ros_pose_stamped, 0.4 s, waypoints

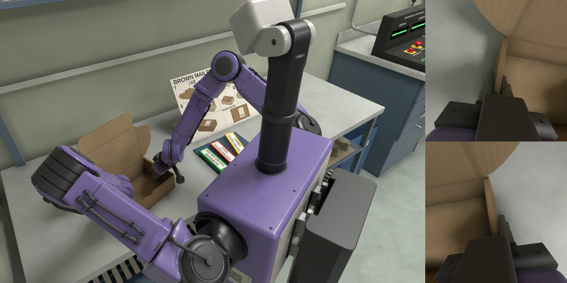R 549 -124 25, 52 -4 -85, -5 -100 2, 18. L 560 116 29, 53 -3 -85, -5 -100 0, 18. Base. Camera -124 469 856, 45 -65 -61, -83 -56 -1
right_pose: {position: {x: 0.5494, y: -0.1236, z: 0.0245}, orientation: {x: 0.962, y: -0.020, z: 0.271, w: 0.017}}
right_gripper: {position: 0.0176}
left_pose: {position: {x: 0.5598, y: 0.1158, z: 0.0293}, orientation: {x: 0.961, y: -0.025, z: 0.274, w: 0.009}}
left_gripper: {position: 0.0184}
base: {forward: 0.0000, left: 0.0000, turn_left: 0.000}

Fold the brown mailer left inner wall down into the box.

right_pose: {position: {x: 0.5506, y: -0.1242, z: 0.0132}, orientation: {x: 0.958, y: -0.020, z: 0.285, w: 0.021}}
left_pose: {position: {x: 0.5628, y: 0.1162, z: 0.0309}, orientation: {x: 0.959, y: -0.025, z: 0.283, w: 0.006}}
left_gripper: {position: 0.0181}
base: {forward: 0.0001, left: 0.0000, turn_left: 0.000}
